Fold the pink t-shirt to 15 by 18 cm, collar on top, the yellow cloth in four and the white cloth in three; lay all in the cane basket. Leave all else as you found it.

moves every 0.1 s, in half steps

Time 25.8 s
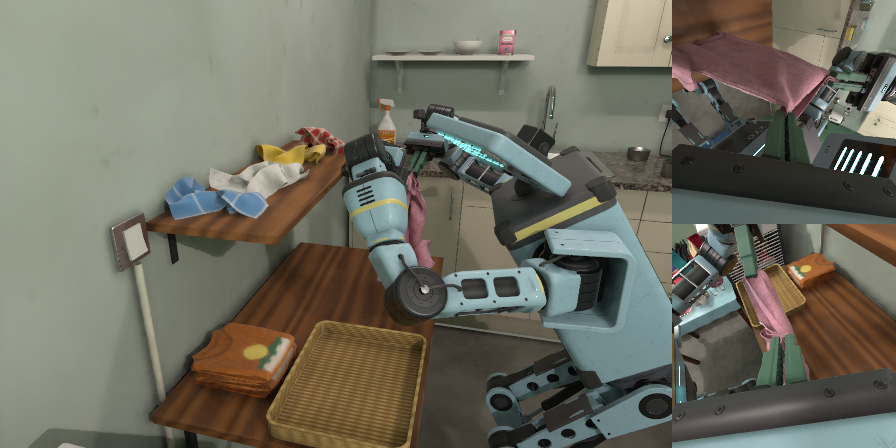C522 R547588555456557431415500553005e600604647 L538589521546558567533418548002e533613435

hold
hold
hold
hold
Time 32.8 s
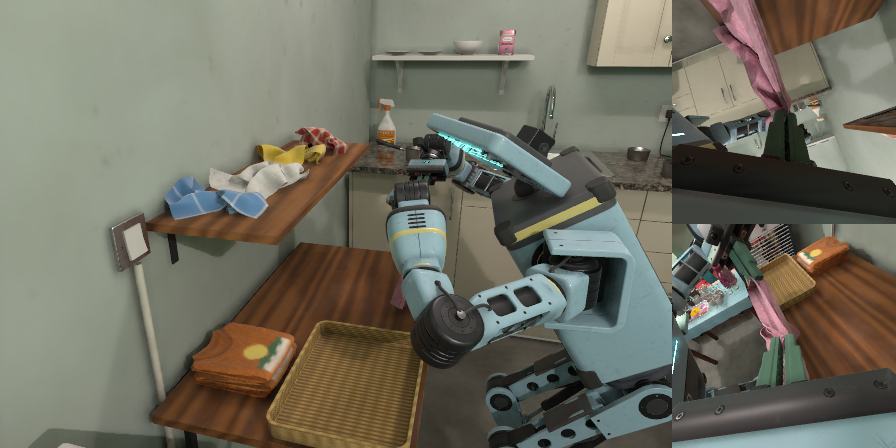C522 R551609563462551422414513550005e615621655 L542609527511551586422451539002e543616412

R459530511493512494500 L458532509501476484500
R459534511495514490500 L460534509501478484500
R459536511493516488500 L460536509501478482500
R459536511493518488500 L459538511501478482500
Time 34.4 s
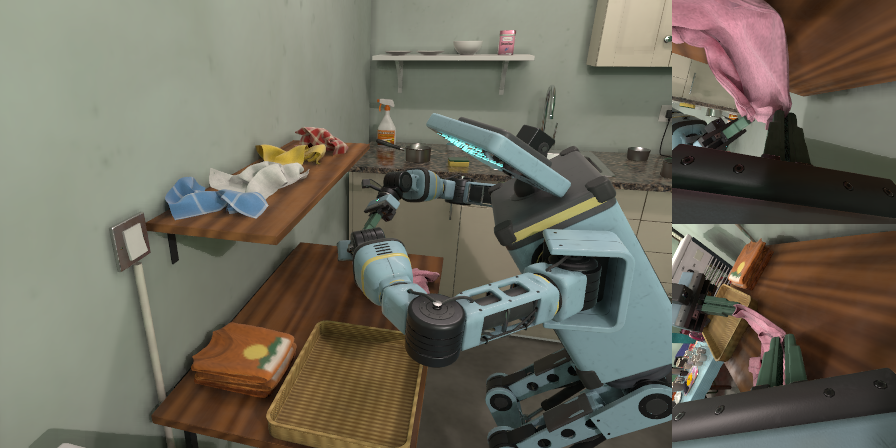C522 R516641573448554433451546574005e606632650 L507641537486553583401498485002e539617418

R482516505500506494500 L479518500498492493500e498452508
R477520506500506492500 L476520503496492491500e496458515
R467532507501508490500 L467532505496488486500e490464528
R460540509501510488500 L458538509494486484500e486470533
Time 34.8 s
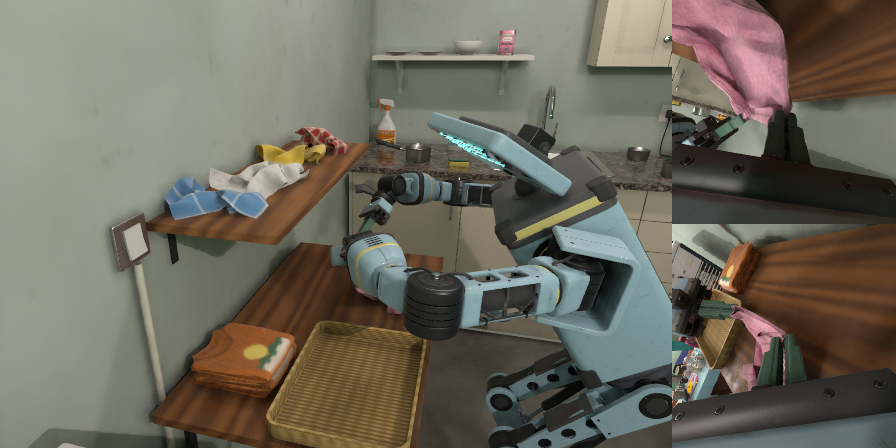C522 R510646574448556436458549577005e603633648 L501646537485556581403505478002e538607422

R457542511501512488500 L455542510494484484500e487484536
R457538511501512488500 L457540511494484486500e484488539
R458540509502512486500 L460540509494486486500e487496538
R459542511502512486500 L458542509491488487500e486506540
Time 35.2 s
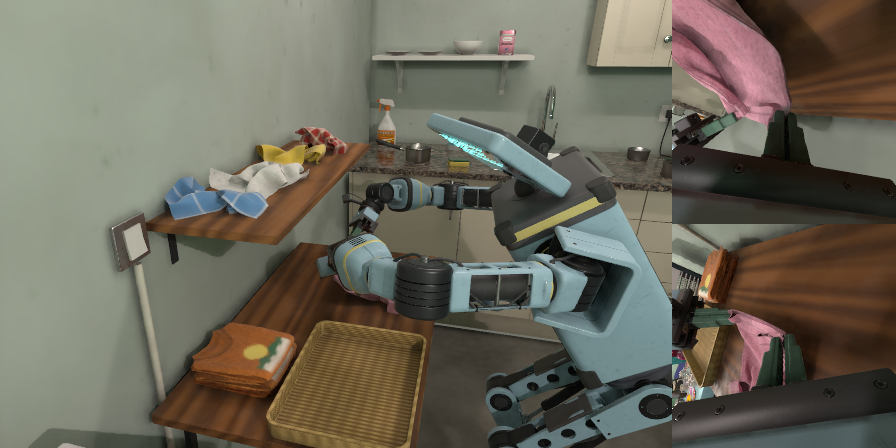C522 R501655576449562440469552580005e597635643 L492655540483562577407516467002e535605430

R459542511504510485500 L458542509489490488500e485514544
R459542511505510483500 L460544509486492490500e487514546
R458540509505512483500 L460542509486494492500e488514549
R462540510507510483500 L462542508488494492500e487516550
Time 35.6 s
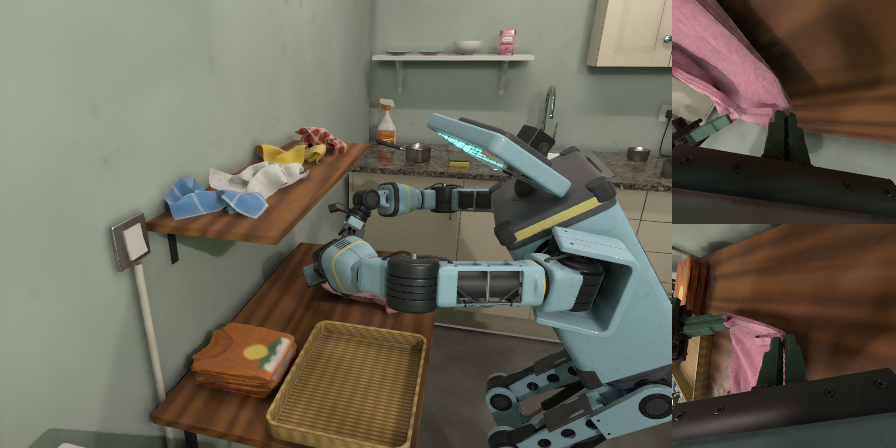C522 R492665578453570446482552583005e589635637 L483665542484570570411520460002e532609440

R466536509506508485500 L464536508490494493500e490518547
R473530507503508488500 L471528506491494495500
R482518505502506492500 L482518503493496496500
R491510502 L491512502
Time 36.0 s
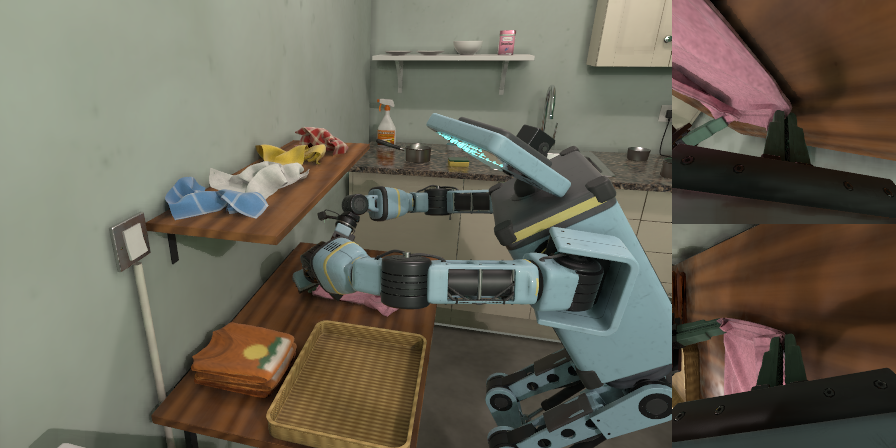C522 R487671580457575450491551585005e583635631 L477671543485575564413521455002e531612449

R496502501 L496504501498498499500
R499500502502502501500
hold
R500500500
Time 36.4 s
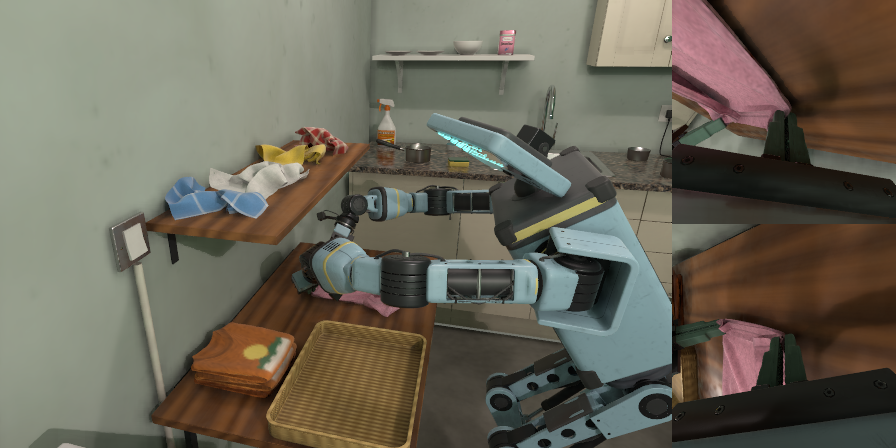C522 R486671580457576451492550586005e583635631 L477672544485576563413521455002e531612450

hold
hold
R500500500500500500520
hold
hold
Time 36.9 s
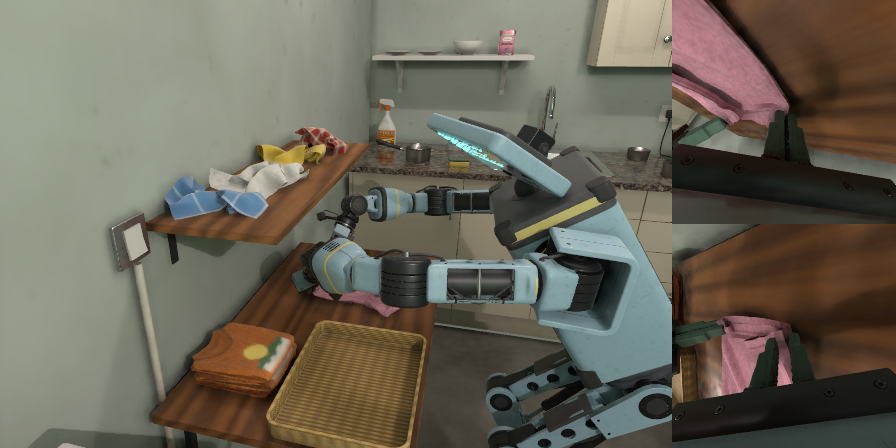C522 R486671580457576451492550586022e583635630 L476671543485576563413521455002e531612449

hold
R500500500
R500502500
hold
hold
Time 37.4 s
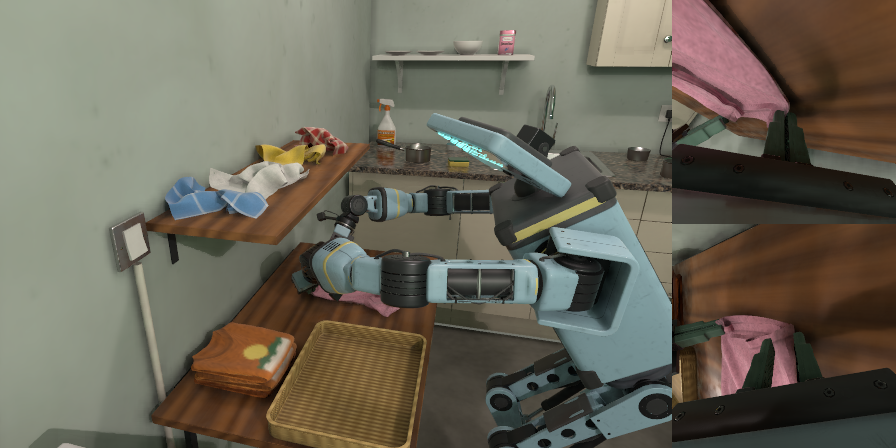C522 R486672580457576451492550586025e583635630 L476671543485576563413521455002e531612449

hold
R500502500
hold
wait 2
R503492505
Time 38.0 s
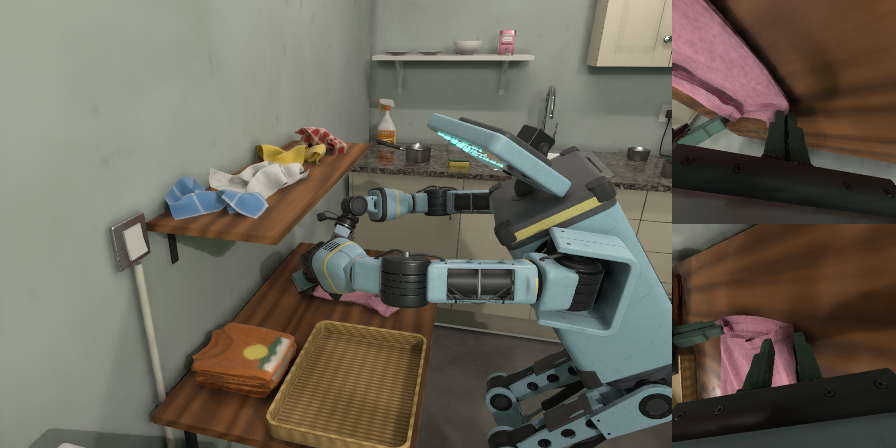C522 R486672580457576451492550586025e583635630 L476671543485576563413521455002e531612449

R507482510
R515468519
R524460524501500498511
R541464524500496492500
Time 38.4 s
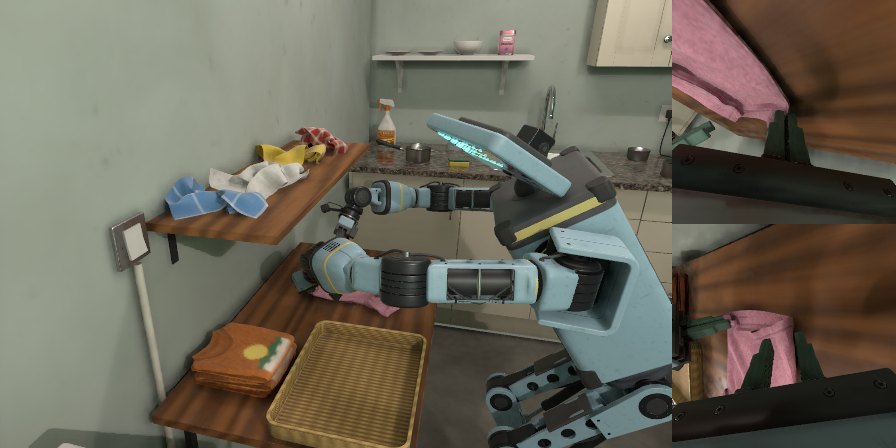C522 R490665584458576451492550586034e586632634 L476671544485576564413521455002e531612449

R556472523501492484500
R572478519502492480500
R583480516504492480500e532480534
R591484510504490478500e537480536
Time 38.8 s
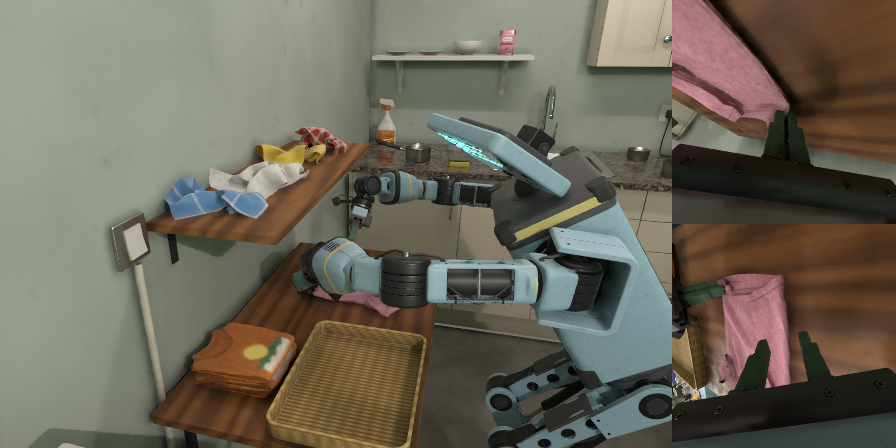C522 R506660588471582451494550586036e592629641 L476672544485576564413521455002e531612449

R594488505502490478500e535484531
R593494496502492478500e534490527
R589500488504492478500e527492520
R589508480508492481500 L500500500
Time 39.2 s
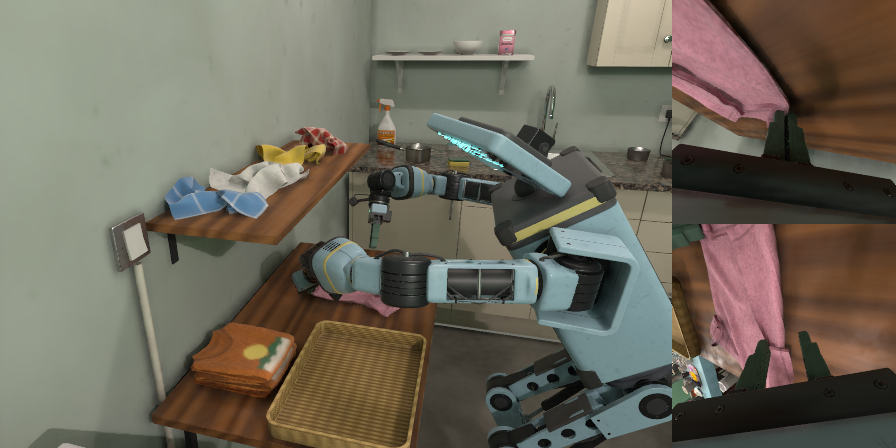C522 R526659586487587451497549587036e599626647 L476672544485576563413521455002e531612449

R589512472509494484500
R582518468509494484500
R570526468509494484500
R546534472506496487500
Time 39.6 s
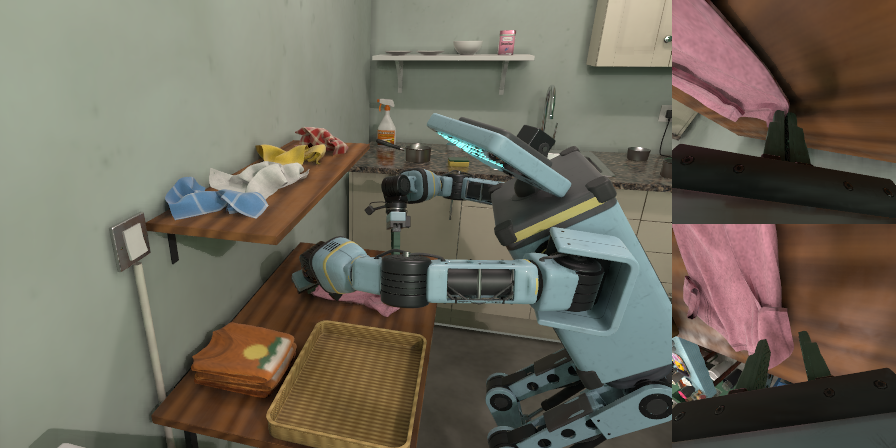C522 R542663579499590457499543590036e603626649 L476671543485576563413521455002e531612449

R523538478
R509534484
R503526490501500498500
R499512496e498498499
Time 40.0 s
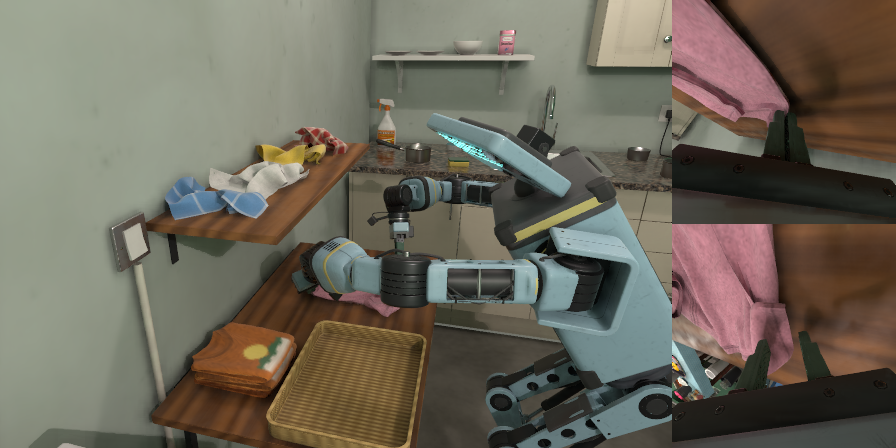C522 R544670576501590457499543590036e603630648 L476671544485576563413521455002e531612449

hold
hold
hold
R500502500500500500495
R499504496
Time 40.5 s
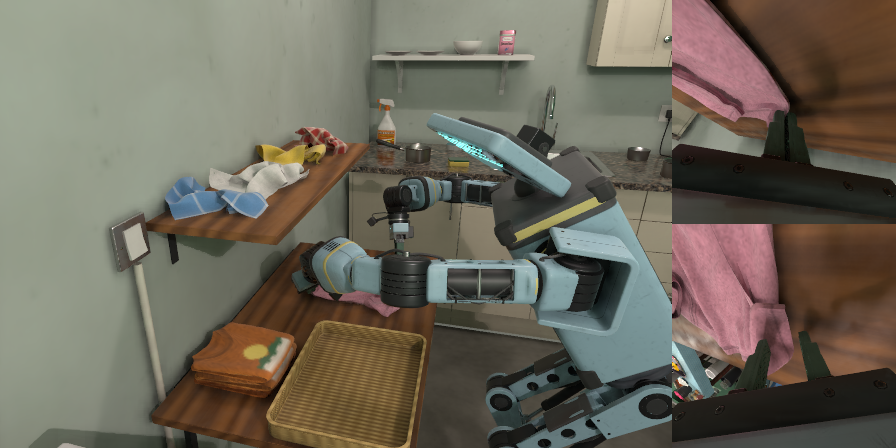C522 R544670576501590457499543590031e602629648 L476671543485576563413521455002e531612449

R498504491
R498506491
R498506491
R500506494502498501500
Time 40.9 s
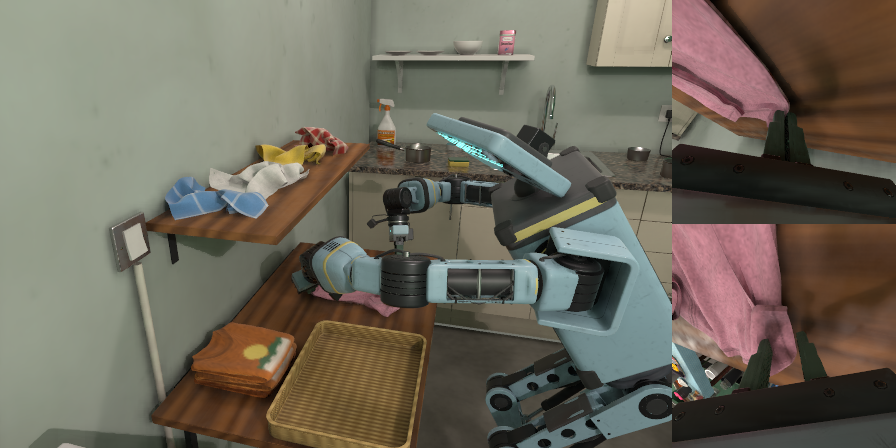C522 R544671574501590457499543590031e601630648 L476671543485576563413521455002e531612449

R499508496
R499508498
R499508498
R500508500
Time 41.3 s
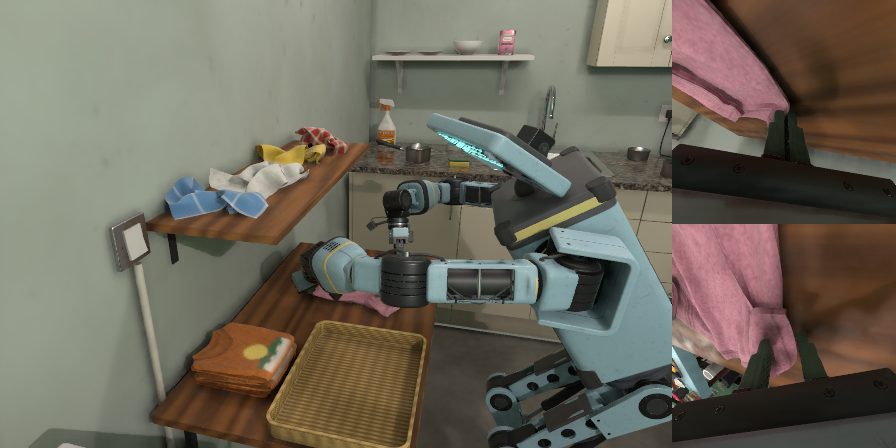C522 R544673573501591458498542591031e601630647 L476671544485576563413521455002e531612449

R500510500
R500510500
R500508500
R500506500
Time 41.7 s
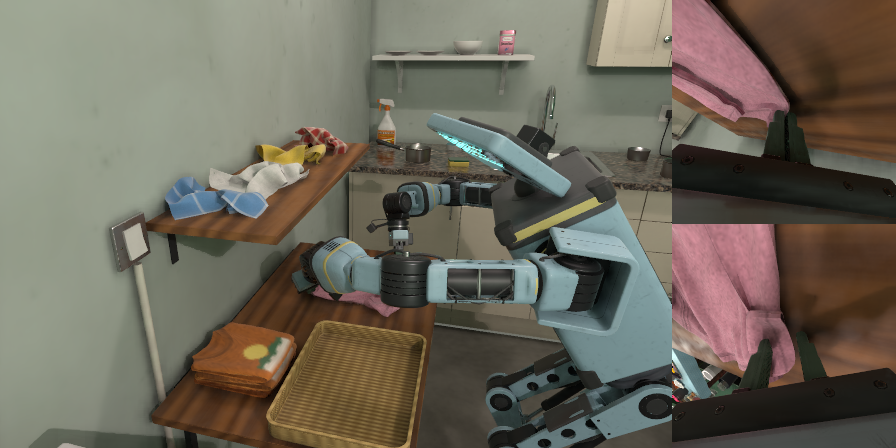C522 R544674573501591458498542591030e601631647 L477671543485576563413521455002e531612449

R500500500
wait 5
R500502500500500500494
R500502500500500500488
R500504500
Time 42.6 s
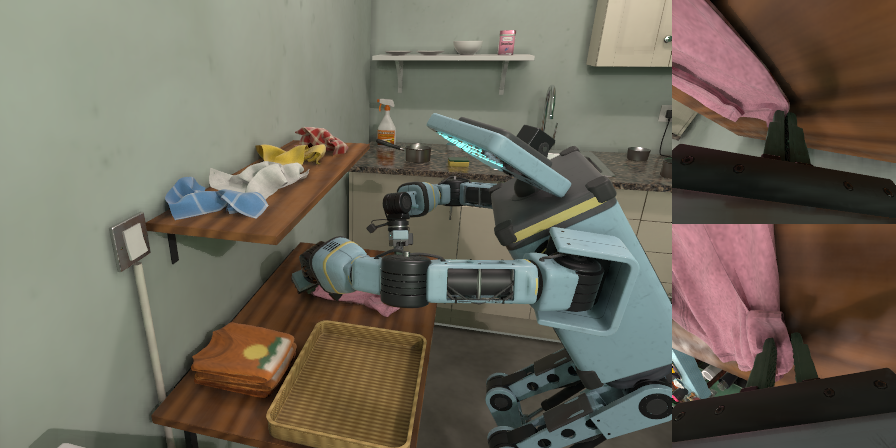C522 R544675573501591458498542591019e601631647 L476671543485576563413521455002e531612449

R499504502500500500492
hold
R501502502500500500497
hold
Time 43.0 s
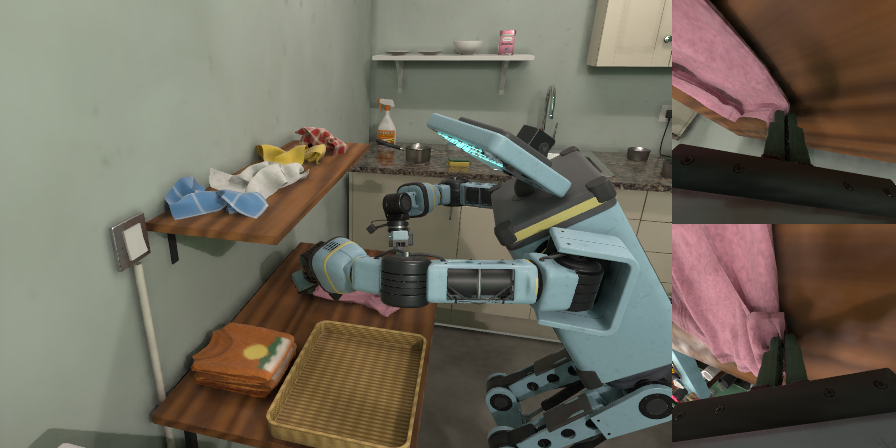C522 R544675574501591458498542591006e601631647 L476671543485576563413521455002e531612449

R500504500500500500495
hold
R500504500
hold
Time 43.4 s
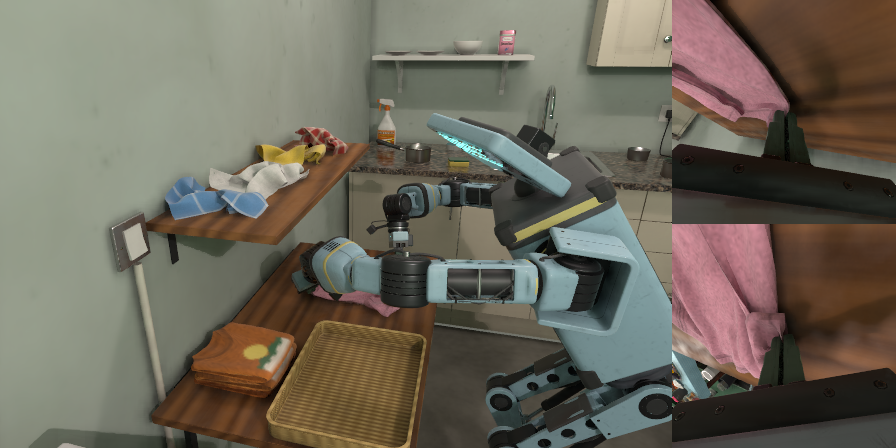C522 R544676574501591458498542591002e601632647 L476671543485576563413521455002e531612449

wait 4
R501496504499502502500
R502488507
R501474511500504500500
R501464511500506500500
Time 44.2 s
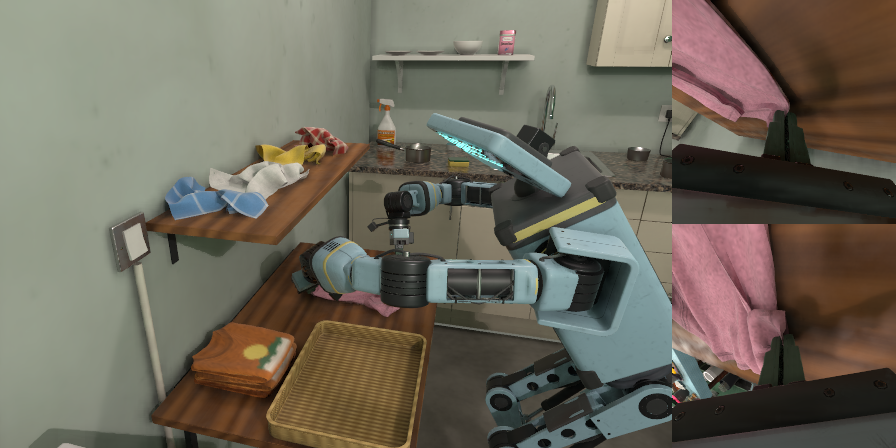C522 R544673575500591458500542591002e603631648 L476671544485576563413521455002e531612449

R500456506500506500500
R498454501500508500500
R495452494500508500500
R495454488500508500500
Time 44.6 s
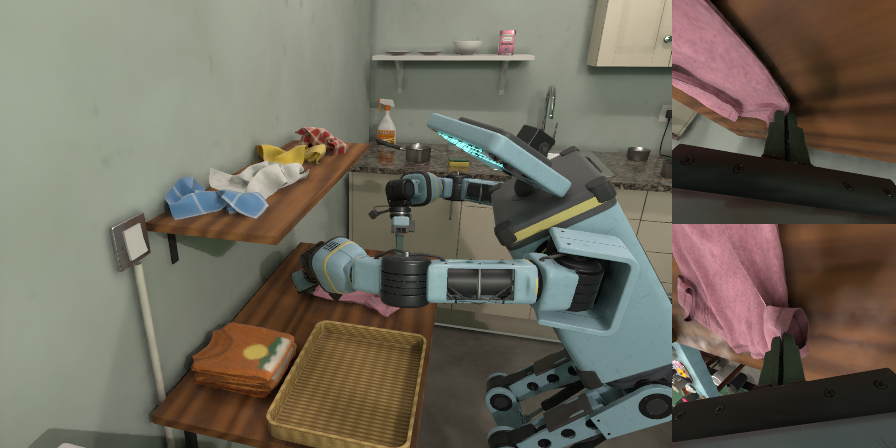C522 R544663576497591458505542591002e602627649 L476671544485576563413521455002e531612449

R492456483500508500500
R491460481498506499500
R492470483498504499500
R495484488500502500500
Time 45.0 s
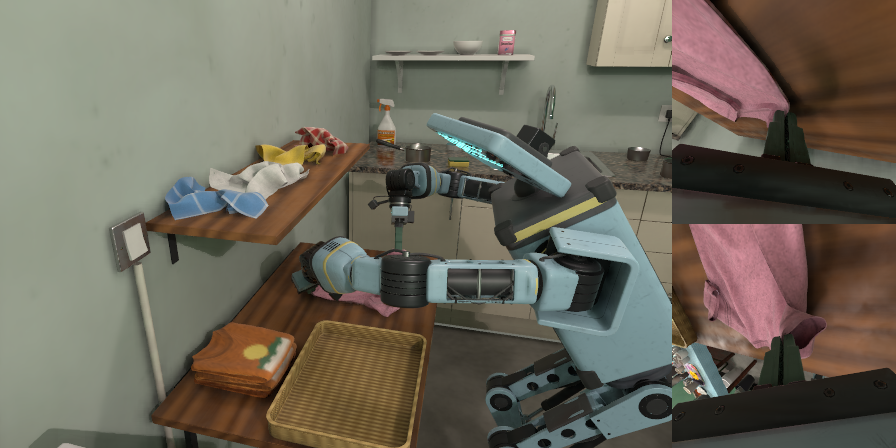C522 R542654572495590458509543590002e599623647 L476671543485576563413521455002e531612449

R498492493
hold
hold
hold
hold
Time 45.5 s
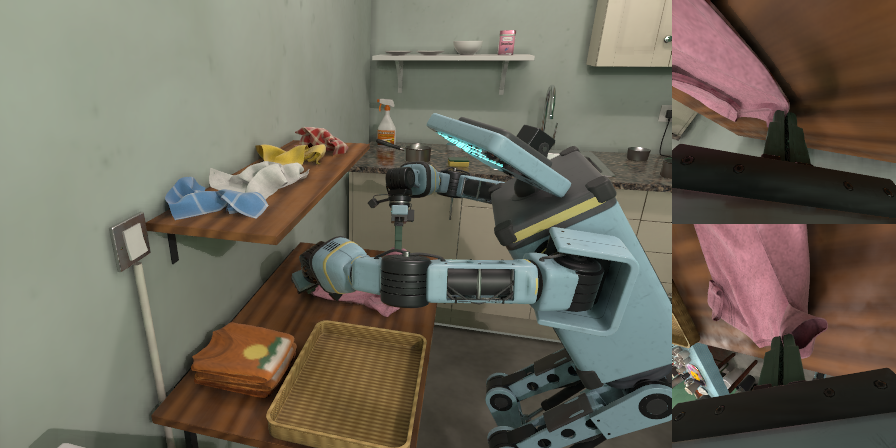C522 R542653571495591458509542590002e598623646 L476671544485576563413521455002e531612449

R499502496502502501500e498492499
R496502491504504499500
R495500482511504499500
R491500474515506498500
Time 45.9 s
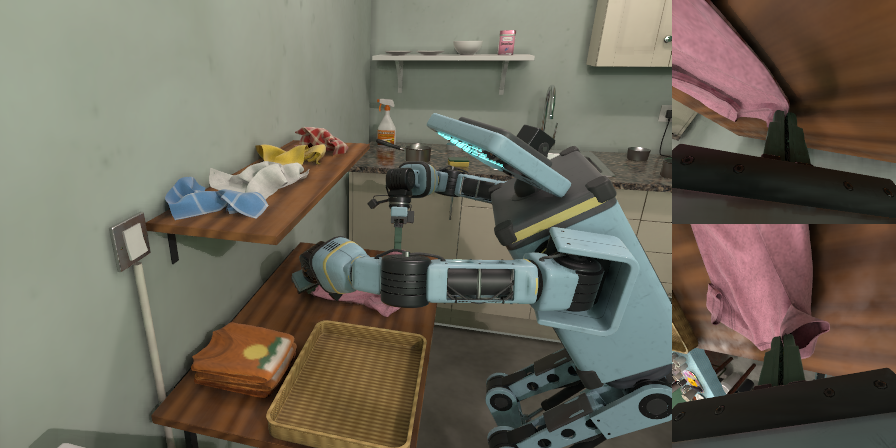C522 R541654568495593463512537592002e595621645 L476671544485576563413521455002e531612449

R488502469518508497500
R489504468520508495500
R489506468521508498500
R489508468521508498500
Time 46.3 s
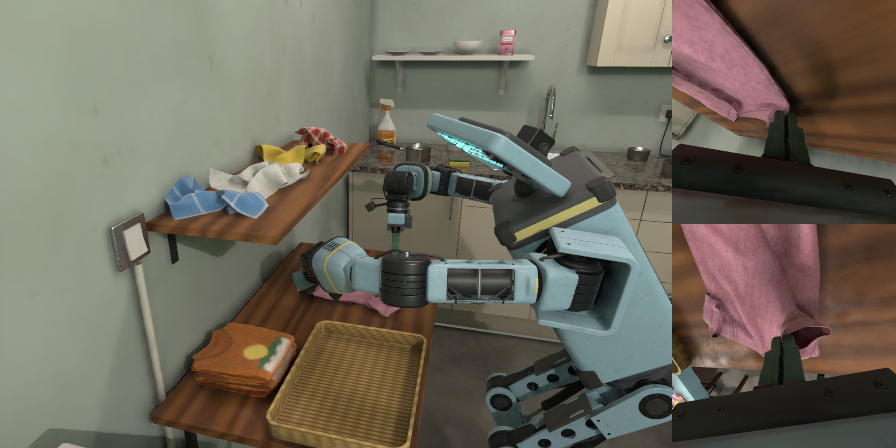C522 R538655561495597478518523596002e585617636 L476671543485576563413521455002e531612450

R489514468520508495500
R486520469520506495500
R488526469520506495500
R489526472521506498500
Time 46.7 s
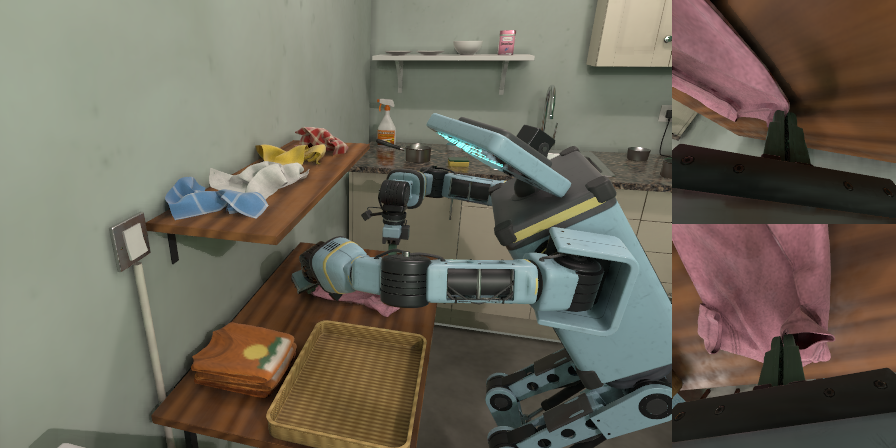C522 R535659555499600493524507597002e576615625 L476671543485576563413521455002e531612450

R491526472522506496500
R491526474520506495500
R490528476520506495500
R492530479520506495500
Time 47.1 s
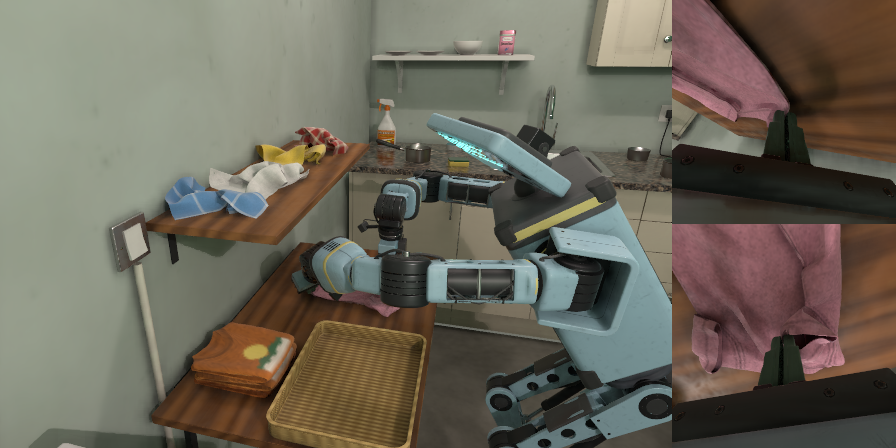C522 R533665549502600509528491595002e569615613 L476671543485576563413521455002e531612449

R494528479518506495500e478496446
R495524482516506496500
R497518489511504497500
R498512493
